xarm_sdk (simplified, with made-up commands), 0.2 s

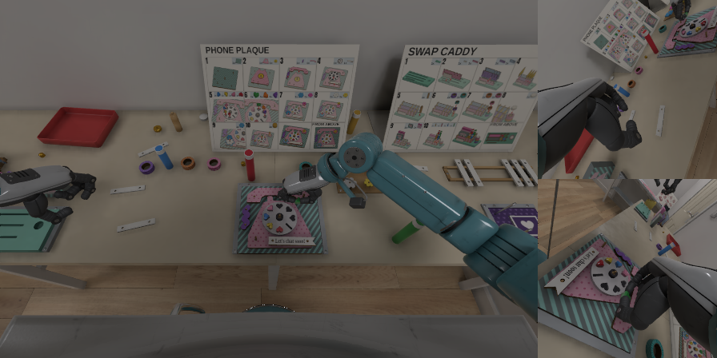R 415 -73 829, 0 -1 -100, 9 100 -1, 3, tips 18 33 106, 18 58 108, 7 45 63. L 345 383 947, 0 1 -100, -86 50 0, 12, tips 17 -27 106, 18 -66 108, 6 -43 74. Base. Head 0 57. Camera 125 0 1388, 54 0 -84, 0 -100 0
right.set_servo_cartesian([414.7, -72.7, 829.1, -179.6, 0.2, 174.8])
right.set_gripper_position(29)
right.move_thumb(17.7, 33.4, 106.1)
right.move_index(18.3, 58.3, 107.9)
right.move_middle(6.7, 45.1, 62.8)
left.set_servo_cartesian([344.9, 383.4, 947.0, 179.9, 0.3, -120.2])
left.set_gripper_position(110)
left.move_thumb(17.4, -27.4, 106.3)
left.move_index(17.6, -66.4, 107.7)
left.move_middle(5.9, -43.1, 74.0)
base.move(0.0, 0.0, 0.0)
head.move(0.0, 57.2)

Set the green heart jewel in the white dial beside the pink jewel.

right.set_servo_cartesian([416.0, -54.8, 829.0, -180.2, 0.3, 159.3])
right.set_gripper_position(0)
right.move_thumb(17.8, 36.7, 103.9)
right.move_index(19.3, 52.3, 104.9)
right.move_middle(6.7, 44.6, 63.4)
left.set_servo_cartesian([344.9, 383.6, 947.0, 179.9, 0.3, -120.2])
left.move_thumb(17.3, -27.2, 106.3)
left.move_middle(5.7, -43.4, 73.6)
